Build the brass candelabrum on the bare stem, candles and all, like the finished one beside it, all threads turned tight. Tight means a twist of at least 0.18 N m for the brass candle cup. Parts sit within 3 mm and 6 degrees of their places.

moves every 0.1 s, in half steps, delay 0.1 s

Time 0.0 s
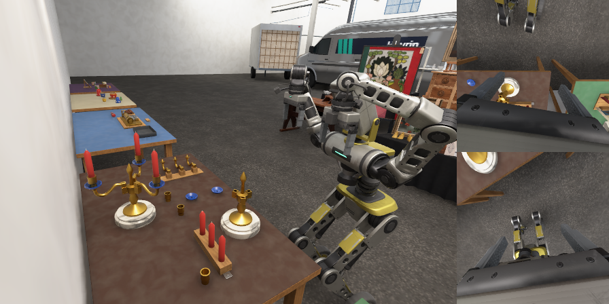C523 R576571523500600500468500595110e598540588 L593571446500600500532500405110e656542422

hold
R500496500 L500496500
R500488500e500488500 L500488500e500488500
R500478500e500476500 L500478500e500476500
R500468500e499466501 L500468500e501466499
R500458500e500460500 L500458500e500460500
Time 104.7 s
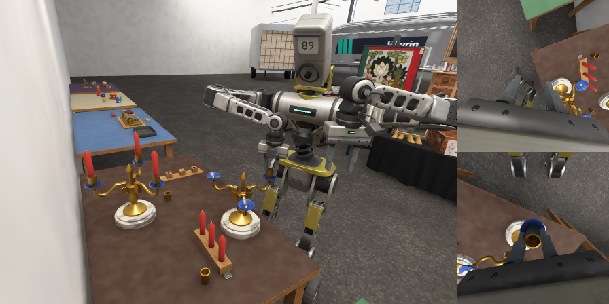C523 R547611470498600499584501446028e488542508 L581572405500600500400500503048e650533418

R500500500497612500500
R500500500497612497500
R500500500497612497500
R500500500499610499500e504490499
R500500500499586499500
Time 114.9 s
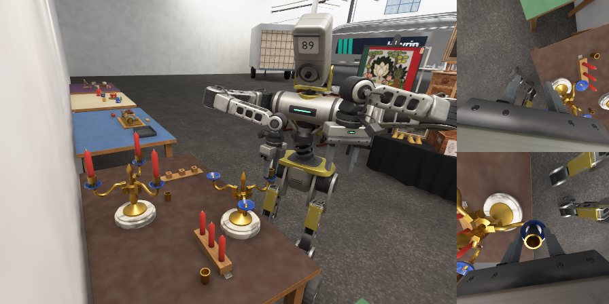C523 R547612470498600498558503581043e488544508 L581572405500600500400500503048e650533418

R500500500503396503500
R500500500503404500500e499500501
R500500500503438500500
hold
hold
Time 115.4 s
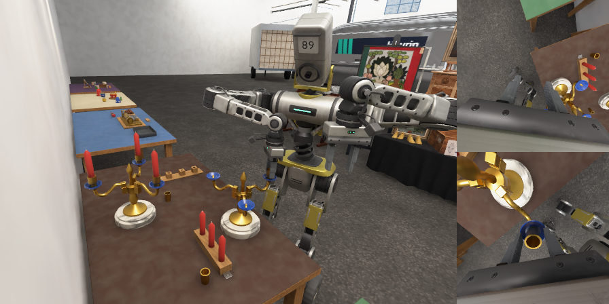C523 R547612470498600499486501599043e488544508 L581572405500600500400500503048e650533418

R500500500500500500479
hold
hold
hold
R500500500500508500492
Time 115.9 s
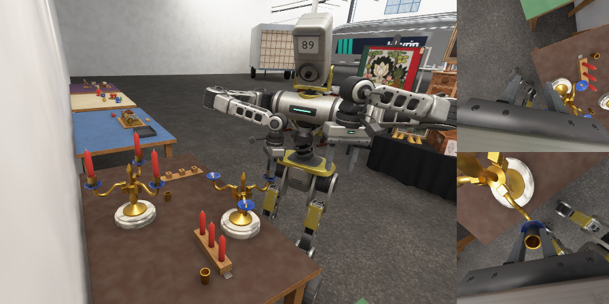C523 R547612470497600499485501599028e488544508 L581572405500600500400500503048e650533418

R500500500499546499500
R500500500496586499500
R500500500496604499500
R500500500499608499500e504490499
R500500500499608499500
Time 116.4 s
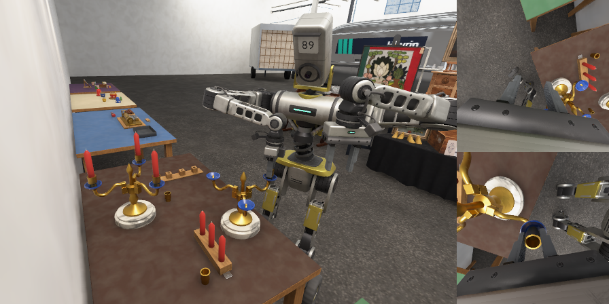C523 R547612470498600499555502583028e488544508 L581572405500600500400500503048e650533418

R500500500496608499500
R500500500496608499500
R499500499499610499500
R499500499499610499500
R500500500497608500500
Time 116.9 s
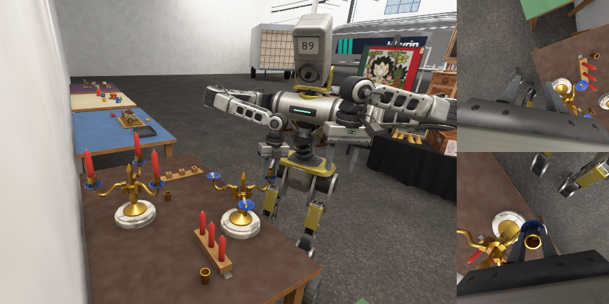C523 R547612470498600499600502498028e488543508 L581572405500600500400500503048e650533418

R500500500496608499500
R499500501499610499500e499492501
R497502500499612499500
R496502499497606500500
R496502501499580501500
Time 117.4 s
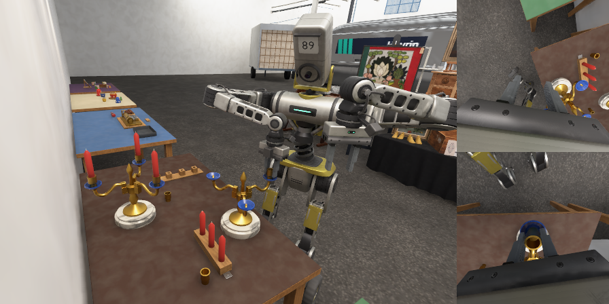C523 R548612470498600498561500421029e488542508 L581572405500600500400500503048e650533418

R497500503500548500500
R499500501500528500500
R497500500500518500500
R497500500500510500500
hold
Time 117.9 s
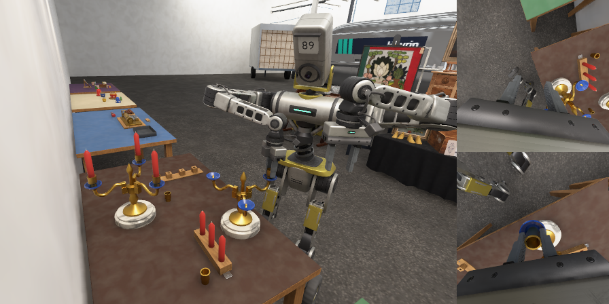C523 R548612470498600498530499405028e488542508 L581572405500600500400500503048e650533418

hold
R497500500501502501515
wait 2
R500500500
R500498500
R500482500
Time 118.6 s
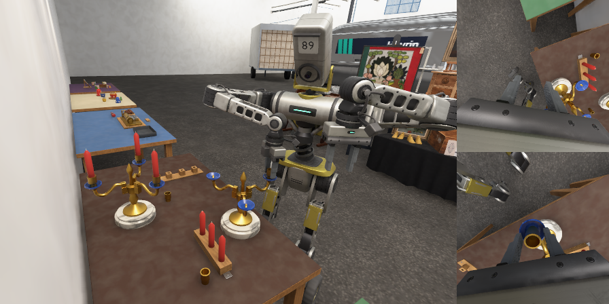C523 R547612470498600499529499404043e488542508 L581572405500600500400500503048e650533418

R500462500500498500500
R497450500500488500500
R492448500500478500500
R479466499500472500500
R467488496501470499500
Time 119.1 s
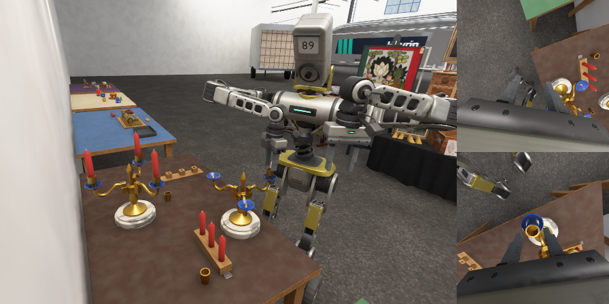C523 R546601470498600498540499408043e487537512 L581572405500600500400500503048e650533418

R463506495501466499500e483506523
R466514495501464499505
R467518493500464500500
R467518496500464500500
R467518496500464500500
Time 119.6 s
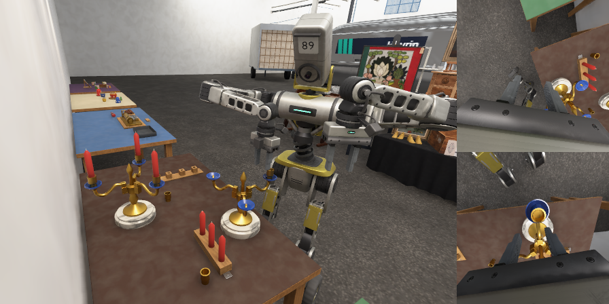C523 R537603469499600498567499425048e483540518 L581572405500600500400500503048e650533418

R467516496501464499500
R466518495503466500500
R463518495501466501500
R462518496500466500500
R463518495500470500500
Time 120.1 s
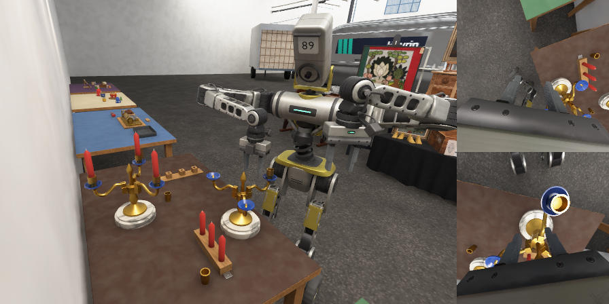C523 R528608468500600500586500448048e480544521 L581572405500600500400500503048e650533418

R469516495500478500500
R476512496500486500500
R487506499500492500500
R497502500
hold
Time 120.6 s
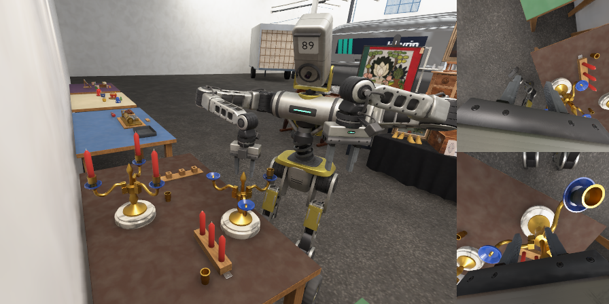C523 R521611467500600500594500465048e478546525 L581572405500600500400500503048e650533418

hold
B500500496
B500500484
B500500467
R497500503 L497500500 B500500452
L496500501 B500500441
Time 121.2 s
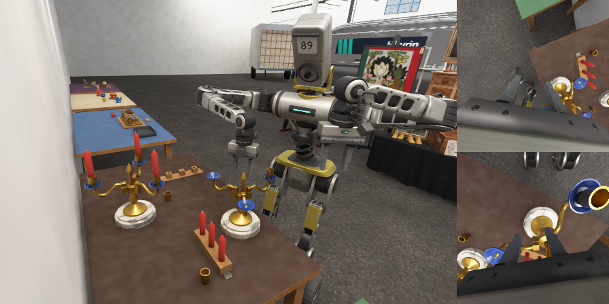C523 R517611472500600500591500459048e478546535 L573572406500600500400500509048e640533414

B500500434
R500500500500502500500 B500500433
B500500438
B500500448
B500500462
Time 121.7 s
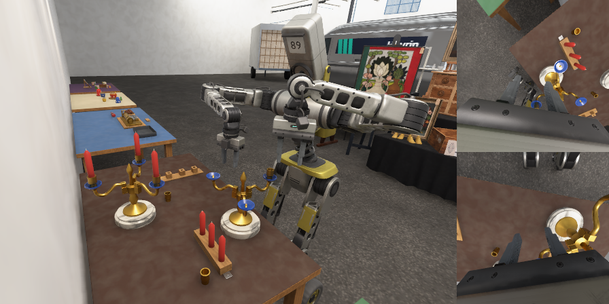C523 R505611494500600500578500438048e482546563 L544572416500600500405500533048e611533408

B500500478
R501500499 L501500499 B503500489
R501500496500498500500 L503500497 B515500483
R499502499 B530499467
L493502499 B542498452
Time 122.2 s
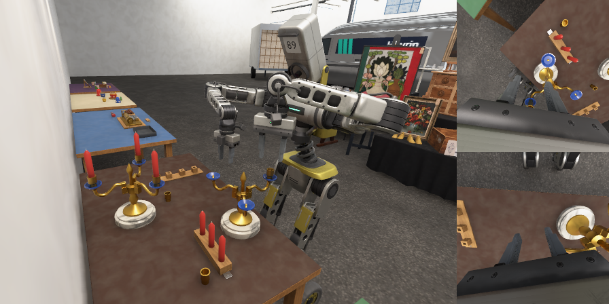C523 R501611500500600499574500433048e482546569 L534571420499600500408500540048e602533406

B545498448
L497500503 B539498454
B525499469
L506498500
R504496499
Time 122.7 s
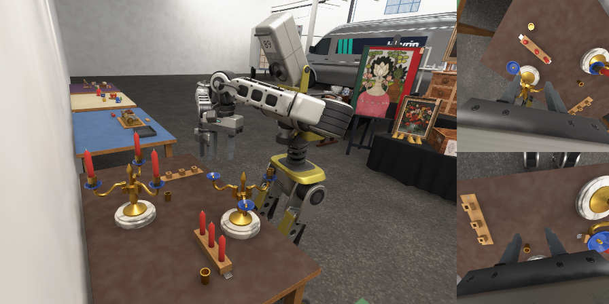C523 R478612506500600500562499422048e472546578 L497572422500600500416500554048e564533398

hold
hold
hold
hold
hold
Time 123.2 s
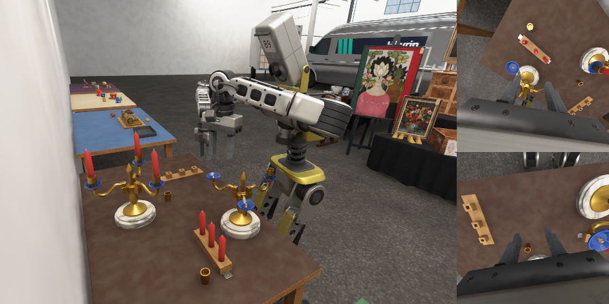C523 R479611506500600500562500422048e472546578 L498572422500600500416500554048e564533398

R483510495500494500500 L498516490500498500500
R463520489500486500500 L494536480500496500500
R449530484500476500500 L491558466500492500500
R442532480500468500500 L490574456500486500500
R440534481500464500500 L488586452500482500500
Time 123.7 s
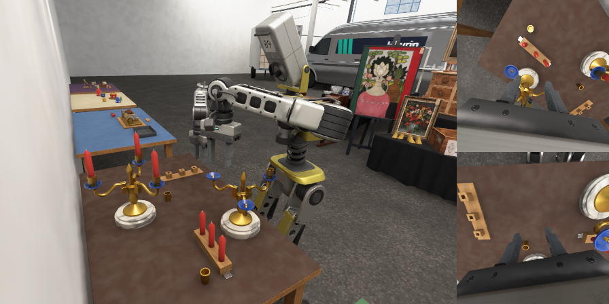C523 R471616504500600500572500431048e472550574 L497581417500600500413500550048e565538396

R443532481500462500500 L488590452500480500500e504530493
R446530484499462501500 L488590449500480500500
R449528484499462501500 L488588449500478500500
R450528485501462501500 L488588449499476501500
R452526484501462501500 L488590449499476501500
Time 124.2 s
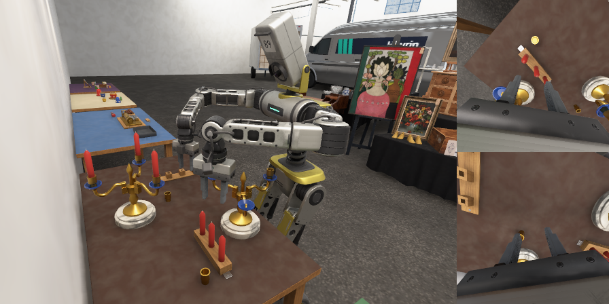C523 R457624499500600499590499456048e471554569 L494603405501600500406500535048e565546395

R450526482499462501500 L488590449500478500500
R449528484499462501500 L487590451500478500500e480532506
R449536484500462500500 L488592455500480500500
R452544484500462500500 L491592461499482501500
R460558486500462500500 L493590470499484501500
